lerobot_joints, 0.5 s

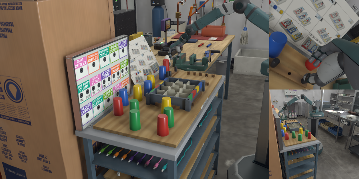R joints 79 46 77 20 0, 206 -686 146, 0 0 -100, 18 -98 0, 29, tips 15 25 125, 24 69 125, 6 69 125. Torso joints 704. Base. Camera 1746 520 689, -63 -68 -37, -72 70 -5
{"j1.pos": 79.3, "j2.pos": 45.9, "j3.pos": 77.3, "j4.pos": 19.8, "j5.pos": 0.3, "grip.pos": 31, "thumb_x.pos": 14.8, "thumb_y.pos": 24.8, "thumb_z.pos": 124.6, "index_x.pos": 24.0, "index_y.pos": 69.2, "index_z.pos": 125.4, "middle_x.pos": 6.3, "middle_y.pos": 69.3, "middle_z.pos": 125.0, "t1.pos": 703.9, "forward.pos": 0.0, "left.pos": 0.0, "turn_left.pos": 0.0}

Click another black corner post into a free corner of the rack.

{"j1.pos": 82.6, "j2.pos": 52.8, "j3.pos": 74.1, "j4.pos": 16.0, "j5.pos": 0.3, "grip.pos": 31, "thumb_x.pos": 14.9, "thumb_y.pos": 24.5, "thumb_z.pos": 124.6, "index_x.pos": 24.0, "index_y.pos": 69.6, "index_z.pos": 125.4, "middle_x.pos": 6.3, "middle_y.pos": 69.0, "middle_z.pos": 125.0, "t1.pos": 704.0, "forward.pos": 0.0, "left.pos": 0.0, "turn_left.pos": 0.0}
